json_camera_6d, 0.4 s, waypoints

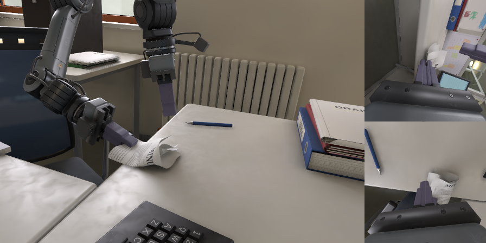R -29 -26 614, 12 95 30, 4 30 -95, 0. L -120 50 621, 83 52 -19, 40 -80 -46, 4. Base. Camera 291, 7 -93 -36
{"right": {"position": [-0.029, -0.026, 0.614], "rotation": [0.992, -0.130, -0.002, 0.037, 0.296, -0.955], "gripper": 0.000}, "left": {"position": [-0.120, 0.050, 0.621], "rotation": [0.389, -0.306, 0.869, 0.397, -0.795, -0.458], "gripper": 0.004}, "base": [0.000, 0.000, 0.000]}

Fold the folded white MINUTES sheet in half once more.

{"right": {"position": [-0.028, -0.025, 0.616], "rotation": [0.981, -0.163, 0.103, 0.146, 0.284, -0.948], "gripper": 0.000}, "left": {"position": [-0.120, 0.051, 0.622], "rotation": [0.389, -0.309, 0.868, 0.404, -0.790, -0.461], "gripper": 0.005}, "base": [0.000, 0.000, -0.001]}
